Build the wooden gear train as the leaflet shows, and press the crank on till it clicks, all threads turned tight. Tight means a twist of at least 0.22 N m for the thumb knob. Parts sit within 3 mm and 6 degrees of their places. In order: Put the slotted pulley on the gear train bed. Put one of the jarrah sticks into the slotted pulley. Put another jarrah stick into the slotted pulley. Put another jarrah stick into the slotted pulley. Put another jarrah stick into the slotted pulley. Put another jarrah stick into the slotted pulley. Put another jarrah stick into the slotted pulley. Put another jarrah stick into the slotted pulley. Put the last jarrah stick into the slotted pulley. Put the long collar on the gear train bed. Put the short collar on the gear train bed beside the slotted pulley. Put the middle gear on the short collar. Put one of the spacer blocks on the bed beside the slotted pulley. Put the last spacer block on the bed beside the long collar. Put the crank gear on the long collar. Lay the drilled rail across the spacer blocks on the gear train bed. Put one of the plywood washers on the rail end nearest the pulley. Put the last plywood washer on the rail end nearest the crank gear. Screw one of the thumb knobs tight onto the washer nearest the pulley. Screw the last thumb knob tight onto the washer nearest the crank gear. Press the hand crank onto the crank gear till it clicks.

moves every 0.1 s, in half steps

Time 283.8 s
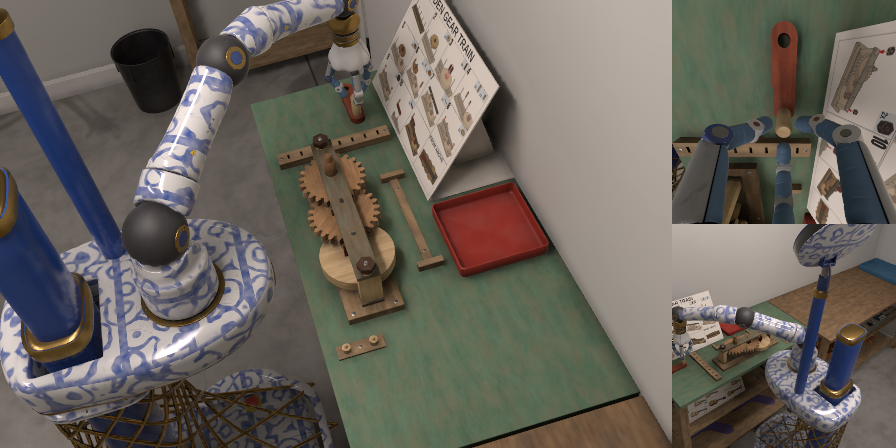C549 R473794600499600500596501472031t500477647i521512646m479512646e420717541

R500530500e493514508
R500520500
hold
hold
Rt500503500i498499500m502499500
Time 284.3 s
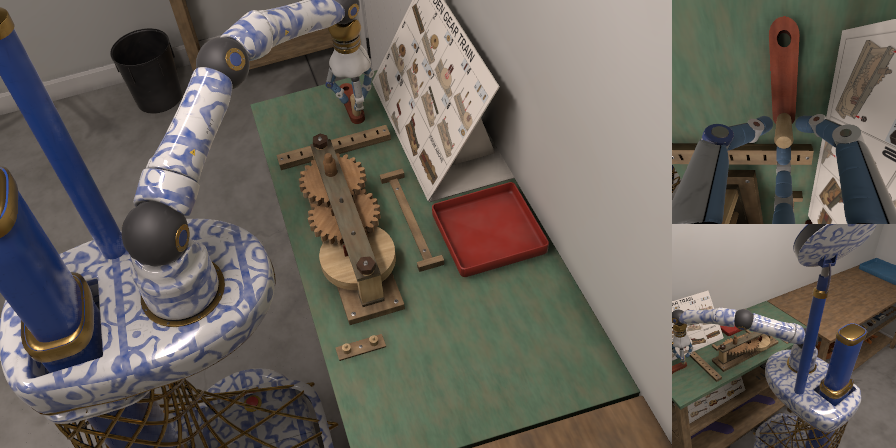C549 R473798600499600500596501472031t500477647i521512646m479512646e420719542

Rt500508500i493496500m507497500
Rt500511500i490494500m510495500
Rt500503498i495497498m504498498
Rt500512494i485491491m515491491
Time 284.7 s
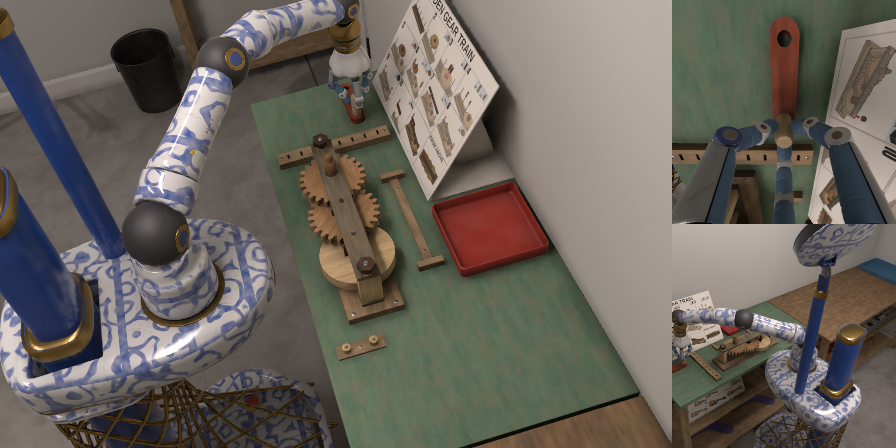C549 R473798600499600500596501472017t500484647i515509647m485509647e420719542

Rt500522486i474485480m527484480
Rt500524485i472484478m529483478
Rt500518490i478488485m522486485
hold
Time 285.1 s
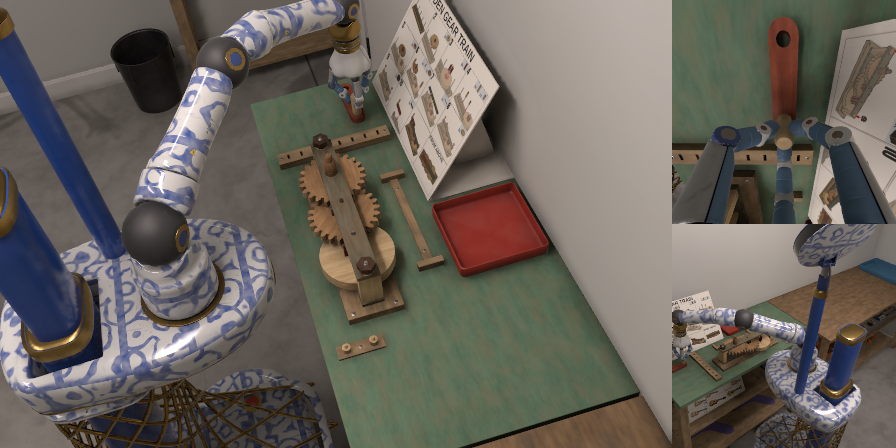C549 R473798600499600500596501472014t500486645i513507645m486508645e420719542

hold
R499468498
R499434496500496500500
R497410492500486500500
